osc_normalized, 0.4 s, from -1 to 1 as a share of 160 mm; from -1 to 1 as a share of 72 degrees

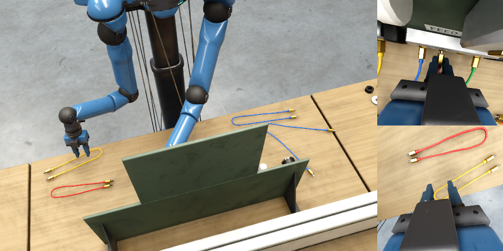R 297 -491 133, 26 -4 -97, -17 -98 0, 38. L 619 -124 67, 42 0 -91, 0 -100 0, 15. Base. Camera 1207 -140 1473, -57 10 -82, 24 97 -6

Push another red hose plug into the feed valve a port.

[0.000, 0.000, 0.000, 0.000, 0.000, 0.000, 0.20, 0.061, 0.002, 0.012, -0.004, -0.016, -0.001, 1.00, -0.002, 0.000, 0.000]
